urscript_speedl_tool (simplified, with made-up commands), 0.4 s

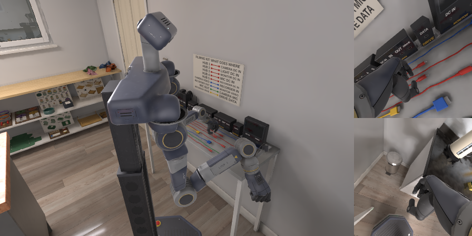R 301 724 577, -5 98 21, 50 20 -84, 6, tips 18 32 106, 18 62 108, 6 44 75, -10 40 66, -21 39 60. L 216 810 1178, 4 100 -5, -79 0 -62, 6, tips 18 -32 107, 18 -62 108, 6 -43 74, -10 -40 66, -22 -39 60. Base. Camera 835, -2 49 87, 100 5 0

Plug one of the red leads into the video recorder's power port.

right: speedl(in_tool([0.000, 0.000, 0.000, 0.00, 0.00, 0.00]), a=5)
right: rq_move(239)
right: set_thumb([0.000, 0.000, 0.000])
right: set_index([0.000, 0.000, 0.000])
right: set_middle([0.000, 0.000, 0.000])
right: set_ring([0.000, 0.000, 0.000])
right: set_little([0.000, 0.000, 0.000])
left: speedl(in_tool([0.017, 0.002, 0.013, 0.00, 0.00, 0.00]), a=5)
left: rq_move(240)
left: set_thumb([0.000, 0.000, 0.000])
left: set_index([0.000, 0.000, 0.000])
left: set_middle([0.000, 0.000, 0.000])
left: set_ring([0.000, 0.000, 0.000])
left: set_little([0.000, 0.000, 0.000])
set_base([0.000, 0.000, 0.000])
